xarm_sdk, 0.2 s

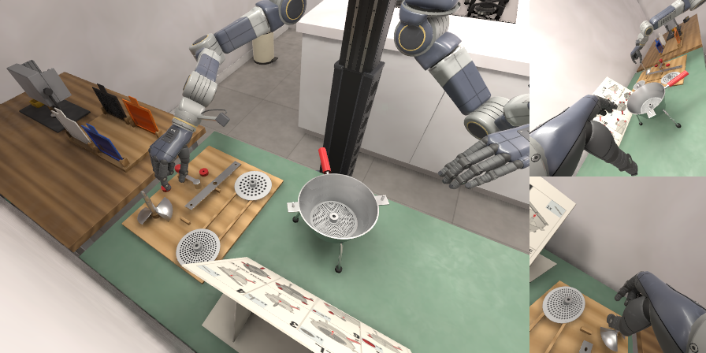R 718 -116 185, 30 5 -95, 95 3 30, 16, tips 15 25 125, 15 68 126, 6 44 75, -10 40 66, -22 39 60. L 405 443 277, 26 -23 -94, -69 63 -35, 96, tips 15 12 123, 21 -106 124, 4 -106 125, -13 -107 122, -28 -104 102. Base. Camera 916 357 710, -49 -43 -76, -60 80 -5
right.set_servo_cartesian([718.0, -116.3, 184.7, 162.7, -2.3, 92.3])
right.set_gripper_position(141)
right.move_thumb(14.8, 25.1, 124.7)
right.move_index(15.2, 68.2, 125.7)
right.move_middle(6.3, 43.8, 74.6)
right.move_ring(-9.6, 40.3, 65.9)
right.move_little(-21.5, 39.2, 59.8)
left.set_servo_cartesian([404.9, 443.5, 276.7, -159.7, 0.1, -132.3])
left.set_gripper_position(850)
left.move_thumb(15.0, 12.0, 123.1)
left.move_index(21.1, -105.6, 124.2)
left.move_middle(4.0, -106.2, 125.3)
left.move_ring(-12.6, -106.9, 121.5)
left.move_little(-28.1, -104.4, 102.2)
base.move(0.0, 0.0, 0.0)

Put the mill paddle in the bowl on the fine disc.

right.set_servo_cartesian([742.3, -159.8, 177.8, 163.5, -2.5, 86.7])
right.set_gripper_position(139)
right.move_thumb(15.1, 24.6, 124.6)
right.move_index(15.2, 68.3, 125.5)
right.move_middle(6.2, 43.3, 74.4)
right.move_ring(-9.7, 39.5, 65.9)
right.move_little(-21.1, 38.7, 59.5)
left.set_servo_cartesian([405.1, 443.5, 277.2, -159.7, 0.1, -132.3])
